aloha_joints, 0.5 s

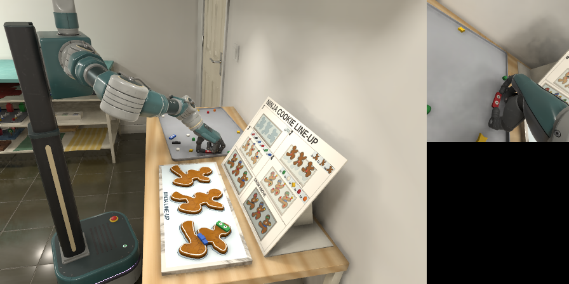R joints 69 86 -95 121 35 -61 87, 443 -382 1, -1 0 -100, 85 -52 -1, 20, tips 16 22 106, 17 71 107, 6 44 67, -10 40 59, -21 40 54. Torso joints 686. Base. Camera -67 -1187 554, 48 74 -46, 85 -52 5
[1.210, 1.501, -1.666, 2.109, 0.605, -1.062, 1.514, 0.21, 0.016, 0.022, 0.106, 0.017, 0.071, 0.107, 0.006, 0.044, 0.067, -0.010, 0.040, 0.059, -0.021, 0.040, 0.054, 0.686, 0.000, 0.000, 0.000]

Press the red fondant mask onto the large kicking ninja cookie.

[1.270, 1.587, -1.582, 2.174, 0.729, -1.191, 1.489, 0.06, 0.016, 0.024, 0.105, 0.017, 0.068, 0.106, 0.006, 0.044, 0.065, -0.010, 0.041, 0.058, -0.021, 0.041, 0.052, 0.686, 0.000, 0.000, 0.000]
